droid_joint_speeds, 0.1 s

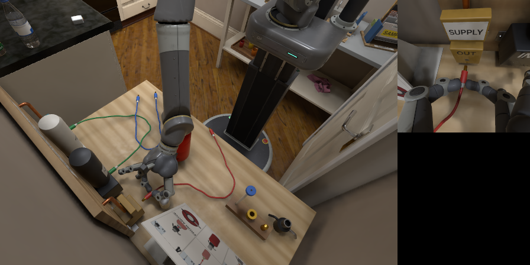R joints 28 71 25 101 11 -27 68, 723 -20 63, 61 11 -78, 2 -99 -13, 7, tips 0 -17 159, 30 126 155, 0 13 161, -30 95 177. Torso joints 948. Camera 816 195 792, -46 -29 -84, -63 77 8

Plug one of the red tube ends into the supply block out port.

[0.05, 0.02, 0.03, -0.14, -0.15, 0.21, -0.08, 1.00, 0.000, 0.000, 0.000, 0.000, 0.000, 0.000, 0.000, 0.000, 0.000, 0.000, 0.000, 0.000, 0.000]
